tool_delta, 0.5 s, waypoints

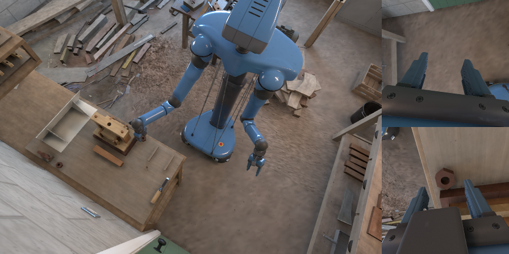R -285 1566 588, 0 100 0, -46 0 -89, 66. L 494 1465 312, -4 84 -55, -72 35 60, 60. Base. Camera 2443, 5 92 39, 100 -5 0

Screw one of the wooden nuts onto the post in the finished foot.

R499499551500500501500 L500500500 B500500500
